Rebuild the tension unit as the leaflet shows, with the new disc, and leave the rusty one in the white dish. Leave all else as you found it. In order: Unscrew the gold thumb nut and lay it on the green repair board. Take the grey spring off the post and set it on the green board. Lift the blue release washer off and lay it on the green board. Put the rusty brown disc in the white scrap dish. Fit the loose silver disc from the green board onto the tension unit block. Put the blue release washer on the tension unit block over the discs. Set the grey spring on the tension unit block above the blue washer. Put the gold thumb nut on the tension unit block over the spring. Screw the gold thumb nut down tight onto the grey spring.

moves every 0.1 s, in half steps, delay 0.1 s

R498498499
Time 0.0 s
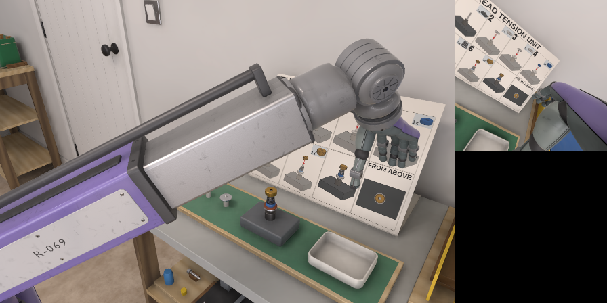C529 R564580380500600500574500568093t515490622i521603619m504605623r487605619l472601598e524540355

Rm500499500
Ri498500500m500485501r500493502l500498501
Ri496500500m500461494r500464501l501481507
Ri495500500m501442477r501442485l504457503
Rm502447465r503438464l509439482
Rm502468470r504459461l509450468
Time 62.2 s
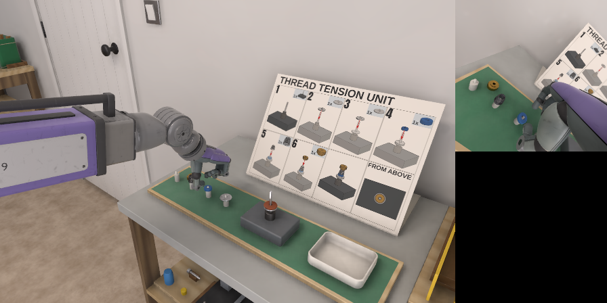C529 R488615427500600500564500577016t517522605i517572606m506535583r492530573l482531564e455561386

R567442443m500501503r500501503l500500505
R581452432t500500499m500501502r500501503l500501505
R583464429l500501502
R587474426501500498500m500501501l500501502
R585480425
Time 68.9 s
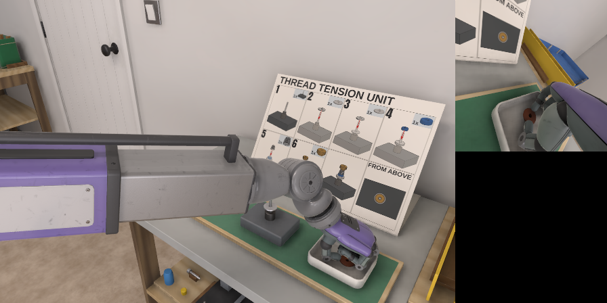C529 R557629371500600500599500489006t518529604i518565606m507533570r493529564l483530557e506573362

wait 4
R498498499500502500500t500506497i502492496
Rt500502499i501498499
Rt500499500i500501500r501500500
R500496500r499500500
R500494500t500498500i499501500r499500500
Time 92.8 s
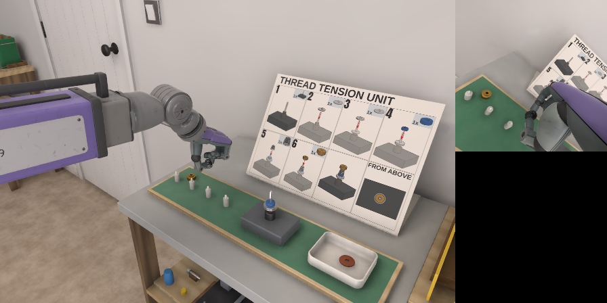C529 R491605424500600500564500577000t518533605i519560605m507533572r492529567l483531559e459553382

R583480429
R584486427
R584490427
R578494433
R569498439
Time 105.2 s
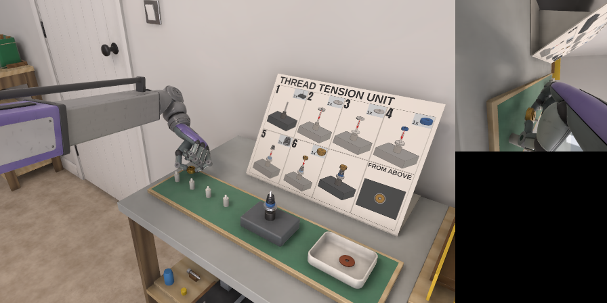C529 R472622450480576438597507477005t518529604i518565605m507533577r492529571l483531562e445573460

R524488545563458519500t499503498i501494497m500500497l500500498
R528494547565456520500t500504498m500499496r500499496l501500497
R528498547566456521500i501493497m500499496r500499496l501500497
R527500549566456521500t500505498m500500496r500500496
R527504549566458519500l500500498
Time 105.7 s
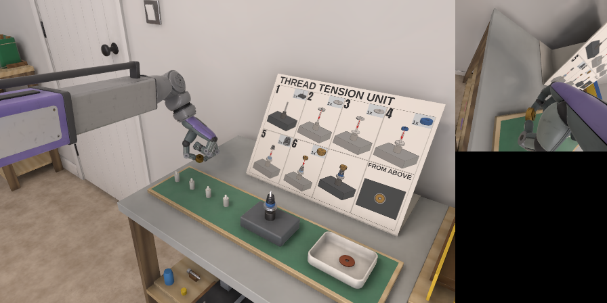C529 R478622463480595475595525520004t518529604i518564605m507532573r492528567l483531559e452563442

R528506547566458519500r499500497
R528512547566458519500m500500499r499500497
R527516544566456521500
R527524544566456521500
R525528536565460520500
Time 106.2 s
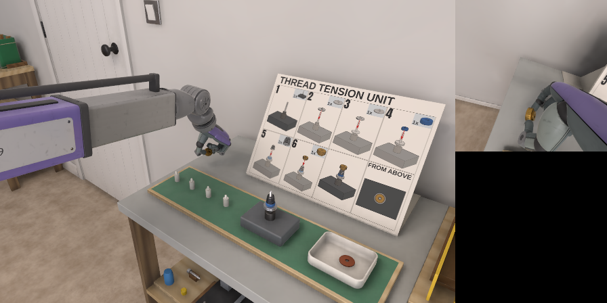C529 R484625476464592516575518564004t518530604i518564605m507533570r492528564l483531557e470572427

R519528526553468516500
R512524512540478510500
R505514503522488506500
hold
Rt499504497i501494497
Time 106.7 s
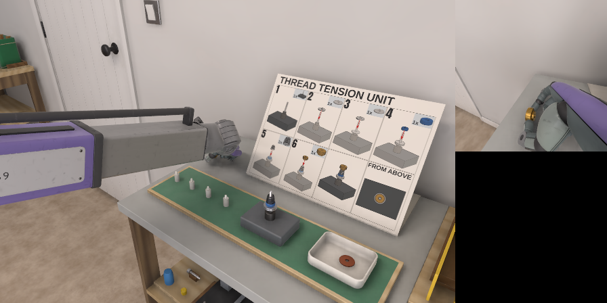C529 R486630482450579535558501581004t518530604i518564605m507533570r492528564l483531557e481586422

R499498497502500501500t499502498i501496498r500501499l501500501
Rt499501499i500497499m500500503r500501500l501500503
Rm500500504r500501502l501500504
Rm500500505l501500504
R499500497502500501500i501496498r500500502l501500504
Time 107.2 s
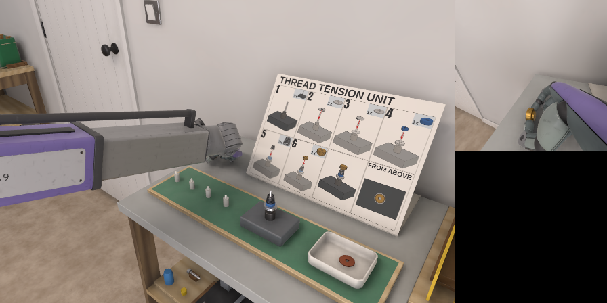C529 R486630482450579536558500581004t517530604i518565605m507532573r492529566l483531559e481586422

R501504498505500503500
R501508498504500505500
R498508499
R498506499
hold
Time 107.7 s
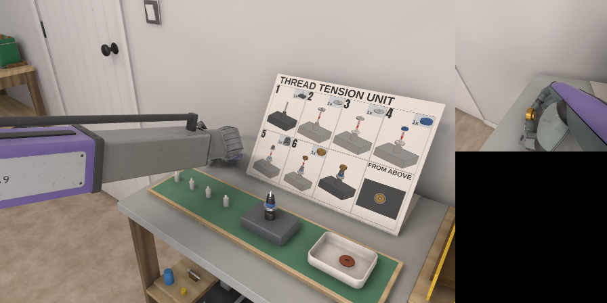C529 R486632482448577537558500581004t517529604i518565605m507532575r492529569l483531561e482588421

R499496497t500502498i500495498
Rm500500499r499500498l500501500
Ri501495498r499500497
Rm500500498l500500499
hold
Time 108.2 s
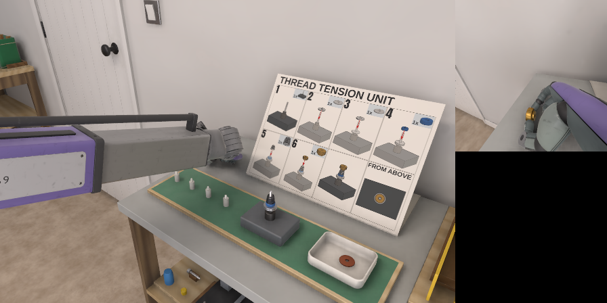C529 R486632482448577537558500581004t517530604i518565605m507532574r492529567l483531560e482588421

hold
Rt500501499i500497499
Rt500501500i500499500r500501500
R499498497499500497500t500499500i500501500m500500501r500500501
hold
Rt500498500i500501500
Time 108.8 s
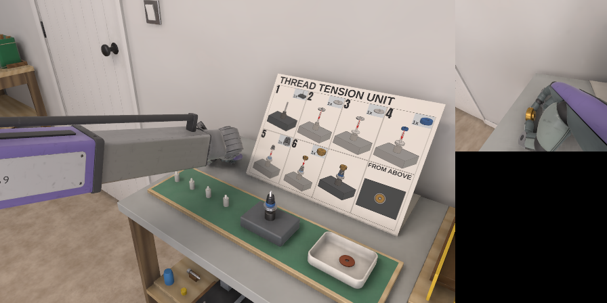C529 R486632482448577537558500581005t517529604i518566606m507532574r492529568l483531559e482588421

R498498499498500496500i500501500
R498496499485500479500t499495501i499504500r500500499
R498496499469500458500t499494501i499506500m500501505r500500503l500500502
R498494499459500445500t499496500m500502508
R498494499456500441500m500503509l500501508
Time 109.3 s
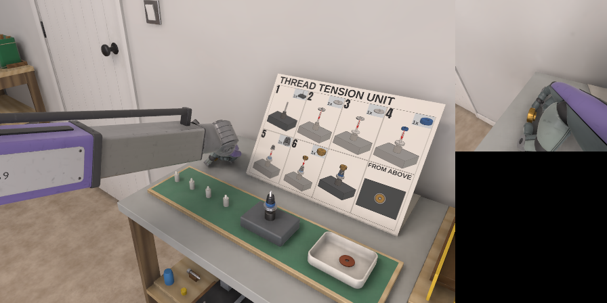C529 R487632482463589526558500581014t517523605i517571606m507533577r492529569l482531560e474581427

R498494499457500439500t500500499m500503507r499502507l500501508
R497494501457498436500m499502505r500501504l500500505
R497496501456498438500r500501503l500500504
R497496501456500438500r500501502l500501502
R497496501456500438500l500501502
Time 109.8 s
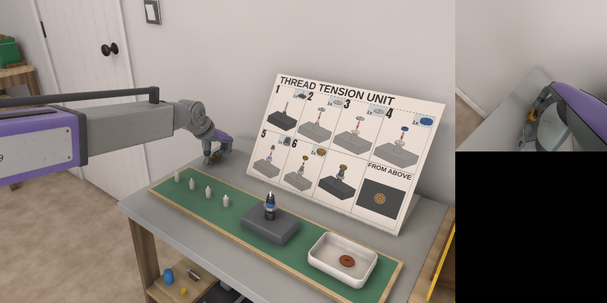C529 R488632481512599491558500582017t517523604i517573606m506536586r492530576l482531568e454577440

R496496500456500438500l500501502
R497498501456500438500l500501502
R497498501459500440500
R497498501473500460500
R498498499488500481500
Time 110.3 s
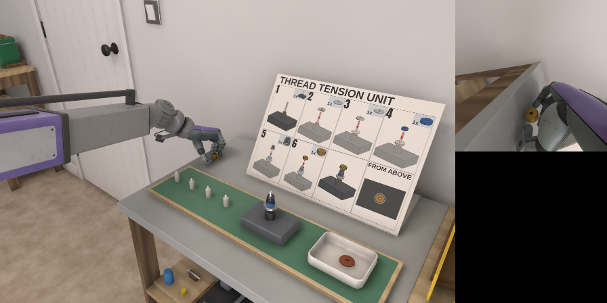C529 R489631480556573461557500582017t517523604i517573606m506536586r492531578l482532570e437586453

hold
hold
R499498497
Rt501503500i501496499
Rt501505500i501494499
hold
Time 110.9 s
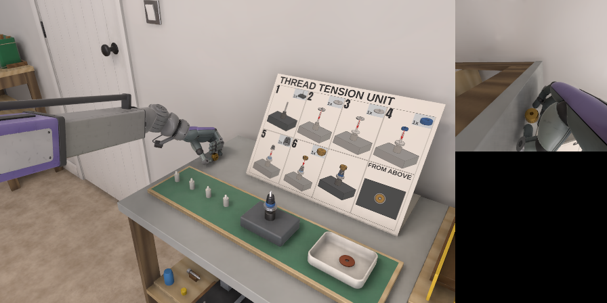C529 R489631480559570459557499582015t517524604i517571605m506536586r492531578l482532570e437586454

Ri500495500
Rt500502500i500495500
Rt500502500
Rt500501500i500499500
Rt500500499i500498499l501500500
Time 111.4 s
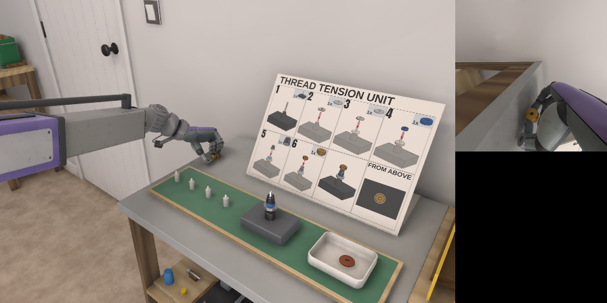C529 R489631480559570459557500582008t517528604i518565606m506536586r492531578l482532570e437586454

Rt500503498i501495497m501499497r500499496l501500497
Rt500505497i501493496m501498496l502499496
Rt500505498i501494497m501498496r500499496
Rt500506498i501493497m500498496r500499496l502499496
Rm500498496r500499496l501499496
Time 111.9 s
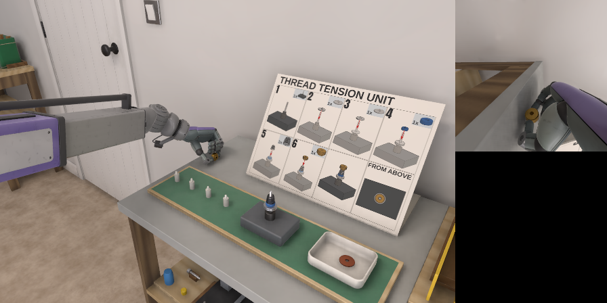C529 R489631480559570459557500582005t518529604i518564604m507534582r492530574l483531566e437586454

Rm500499496r500499496
Rm500499496r500499496l501500496
R499498497502500504500m500499496r500499496l501500496
R500496496514500523500m500499496r500499496
R503494495530500544500m500499496r500499496l500500497
R503492495541500555500t501505498m500500496r500500496
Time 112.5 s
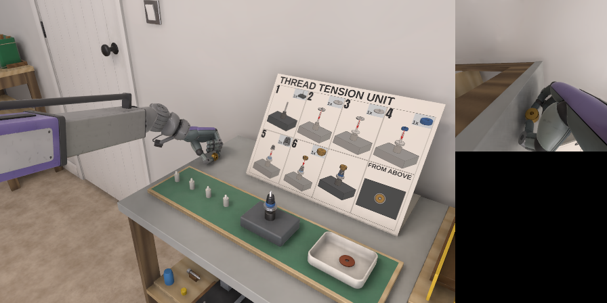C529 R489631480552577463558500582003t517530604i518564605m507532575r492529568l484530559e441582450

R503492495544500559500
R502492497544500559500
R504496498545500560500t500505497m500501498r500500497l501501499
R504498498545500560500
R503498495544500562500
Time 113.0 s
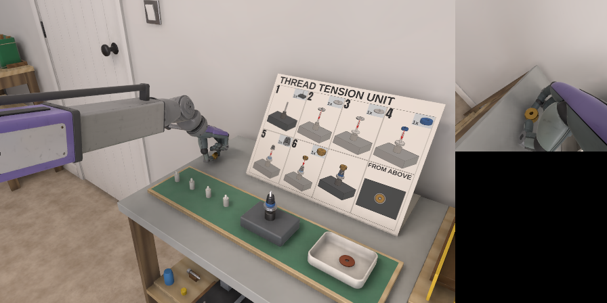C529 R488632481508600494558500582004t518530604i518564605m507532571r492529565l483531557e460576436

R503500495543500561500
R503502495543500561500
R502502497544500559500
R502500497543500556500
R502500497528500538500
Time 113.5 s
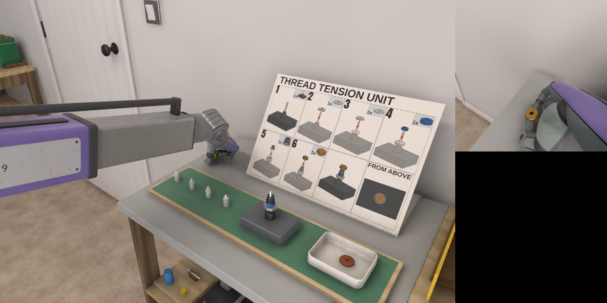C529 R486632482460587528558500582004t518530604i518564605m507533570r492528564l483531556e478584424

R502500497514500520500
R499498497
hold
hold
R499500497
R499506497
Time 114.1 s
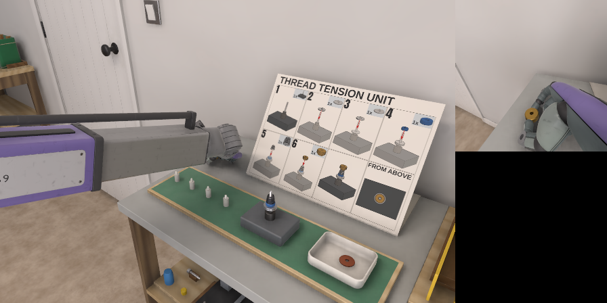C529 R486632482449579535558500582004t518530604i518564605m507533570r492528564l483531556e481587422

R499510497
R499508497
R499498497
R498496499
hold
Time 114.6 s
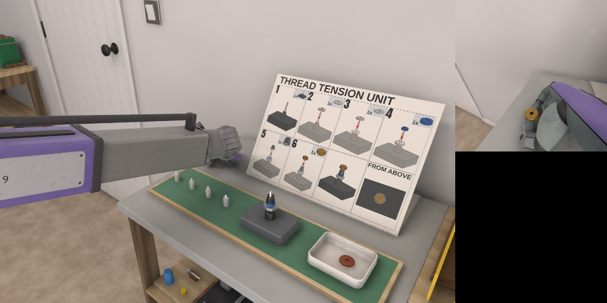C529 R486633482450579535558500582004t518530604i518564605m507533570r492528564l484531556e481588422

hold
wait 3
R499498497497502493500
R499500497492502486500
hold
R498500499496500495500
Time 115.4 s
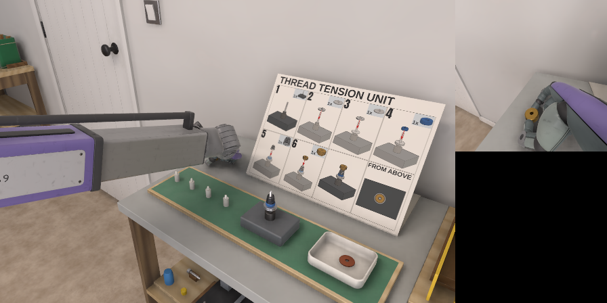C529 R486633482454582533558500581004t518530604i518564605m507533570r492528564l483531556e479587423

R501500498498500499500
hold
hold
hold
Rt499503499i501496499
